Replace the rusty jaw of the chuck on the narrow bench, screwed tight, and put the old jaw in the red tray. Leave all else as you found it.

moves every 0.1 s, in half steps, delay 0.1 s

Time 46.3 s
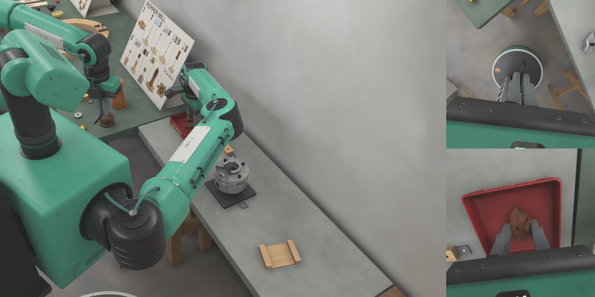C542 R488745555499600500447500585034e511670466 L423697503500600500598500480004e337633536

hold
hold
hold
R500496497
R500492497
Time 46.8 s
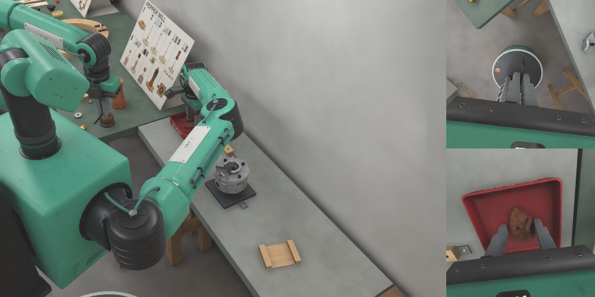C542 R488745555499600500447500585046e511670466 L423697503500600500598500480004e337633536

R500486497
R499472494500498500500
R498462489500494500500
R498456473501484498500
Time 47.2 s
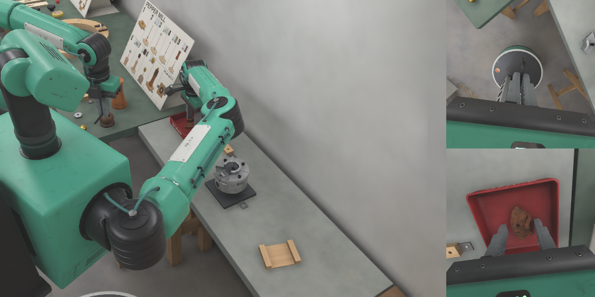C542 R488741554500600500446500584046e511668465 L423697503500600500598500480004e337633536

R495458454501472498500
R491466428500456500500
R487476408499440502500
R483486390499428502500
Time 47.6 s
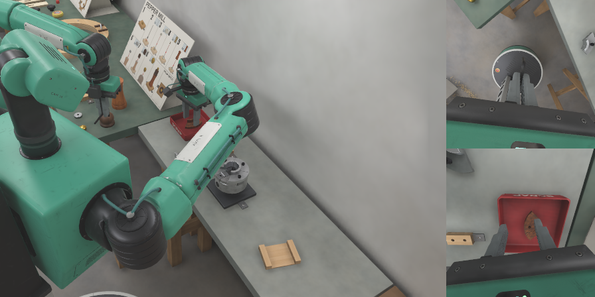C542 R486734544500600500427500569046e520660460 L423697503500600500598500480004e337633536

R481492381500422500500
R480500380500424500500e562484447
R481504388500428500500e550486453
R485508409499440502500e536494465
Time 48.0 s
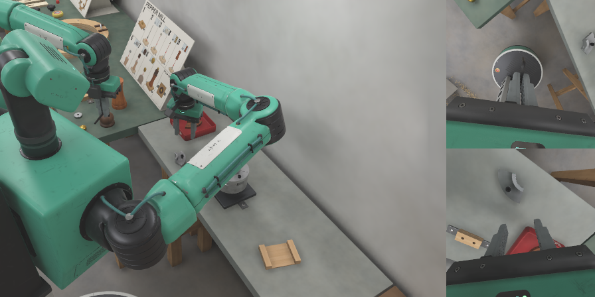C542 R482733521500600501402500522046e535655448 L423697503500600500598500480004e337633536

R490512433499456502500e526502475
R494512458498474499500e514508488
R495512476498486499500e504508498
R498506489e503508500
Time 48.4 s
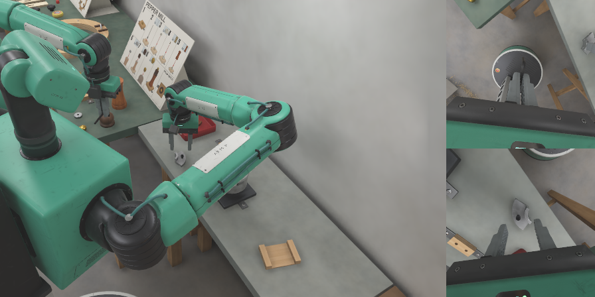C542 R480735509500600500400500494046e541654442 L423697503500600500598500480004e337633536

Re503506500
hold
hold
R500506497
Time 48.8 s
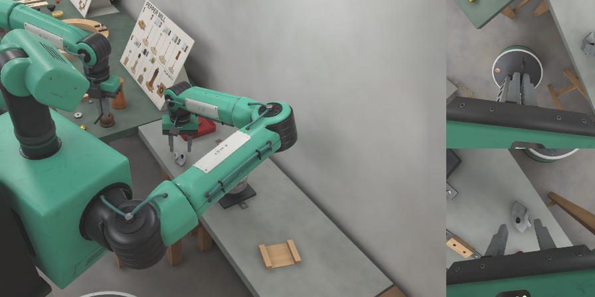C542 R480736508500600500400500493046e541655442 L423697503500600500598500480004e337633536

R500512497
R501522498500498500500
R501528498
R502532497
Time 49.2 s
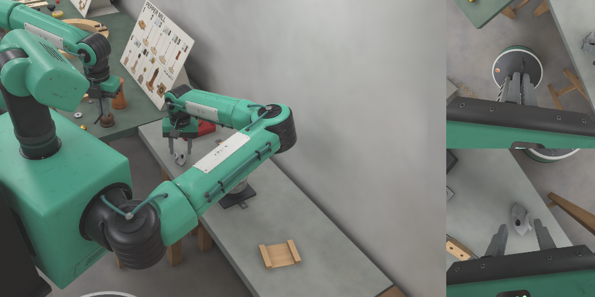C542 R480739508500600500400500492046e541656443 L423697503500600500598500480004e337633536

R501532496
R500526497
R500516497
R501506498
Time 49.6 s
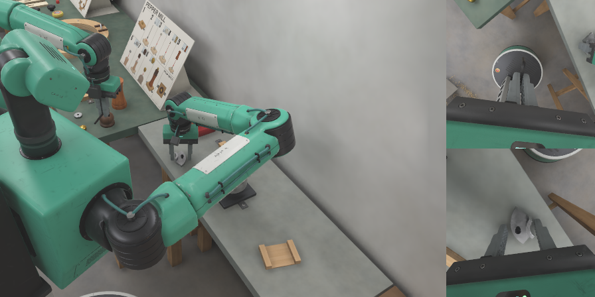C542 R480746508500600500400500492046e541660444 L423697503500600500598500480004e337633536

hold
R500498497
R500498497502500501460
R500498497502500501460
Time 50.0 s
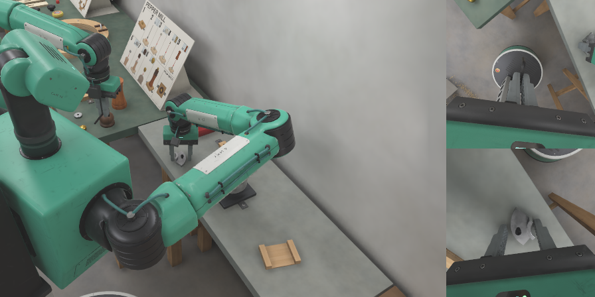C542 R480746508500600500400500492046e541661444 L423697503500600500598500480004e337633536

R500498497500500500460
R500498497500500500490
R500498497500500500490
R500498497500500500490
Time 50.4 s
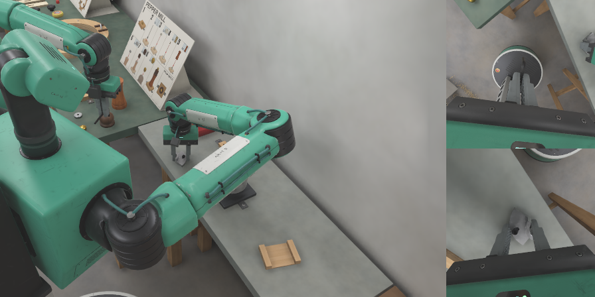C542 R480746508500600500400500492035e541661444 L423697503500600500598500480004e337633536

hold
hold
hold
hold
R500492497
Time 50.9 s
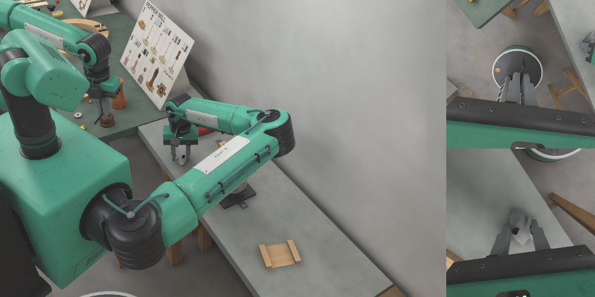C542 R480746508500600500400500492034e541661444 L423697503500600500598500480004e337633536

R500482497
R502468497500504500500
R504458495500510500500
R507448490500524500500e505466486
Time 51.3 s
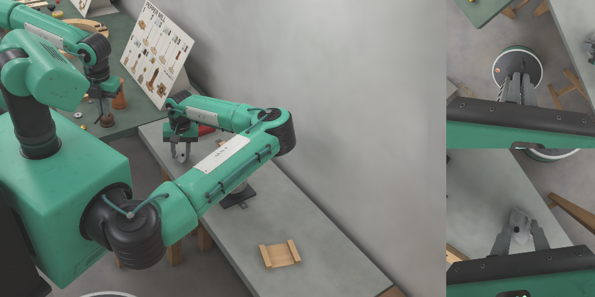C542 R480742508500600500400500494034e541659443 L423697503500600500598500480004e337633536

R511442486500540500500
R518440479500556500500
R524442471500568500500
R532448464500578500500
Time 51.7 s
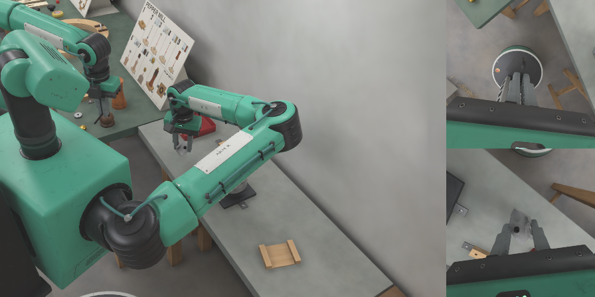C542 R483731505500600500403500526034e543652439 L423697503500600500598500480004e337633536

R534452461500580500500e521458456
R537452460499582502500e520458453
R536452462499582502500e519460452
R535454459497582500500
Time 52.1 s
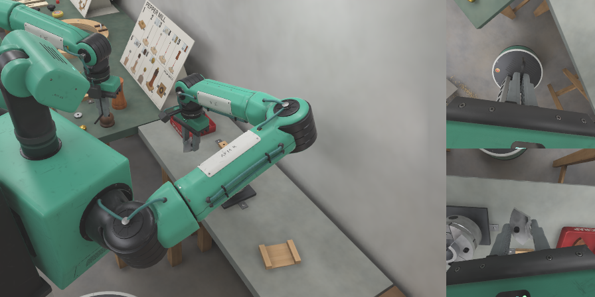C542 R490721498500600500434500575034e548643429 L423697503500600500598500480004e337633536

R537456458498582499500
R539460457500582500500
R541468455500582500500e515466444
R542478454500580500500
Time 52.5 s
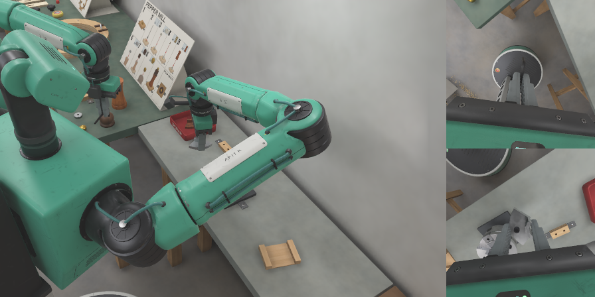C542 R498713489500600500487500599034e552635418 L423697503500600500598500480004e337633536

R543484452498582499500
R545492449497582500500
R545498449500580500500
R542508454500576500500e512492447
